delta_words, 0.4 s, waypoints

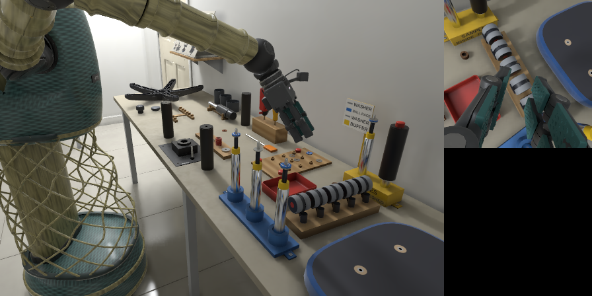R 216 301 771, 54 82 -19, -33 0 -94, 30. Base. Camera 561, 0 42 91, 100 0 0

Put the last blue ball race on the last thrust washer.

R right 54 down 48 away 132 ccw 16 B500500500
